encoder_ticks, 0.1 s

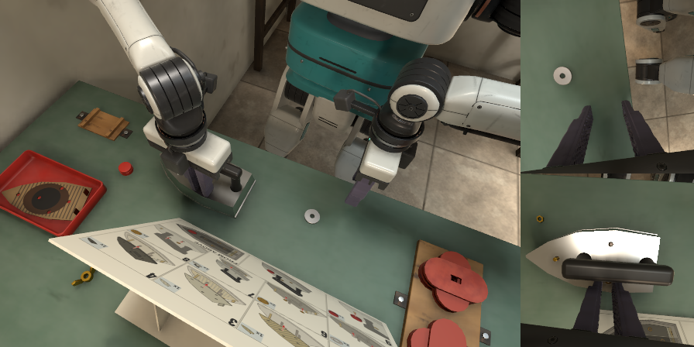R joints 96 28 -103 93 -83 80 -118, 468 -111 53, -4 0 -100, -4 100 0, 15. L joints 98 44 -105 133 -92 80 6, 310 148 54, 0 0 -100, -99 -13 0, 46. Torso joints 317. Base. Camera 666 118 580, -46 -24 -86, -52 85 4
3139,2362,872,3107,1101,2962,704,15,3159,2546,857,3565,997,2953,2120,46,317,0,0,2048

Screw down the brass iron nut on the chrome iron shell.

3150,2350,867,3109,1103,2968,410,7,3165,2547,862,3566,1006,2957,2119,46,313,0,0,2048
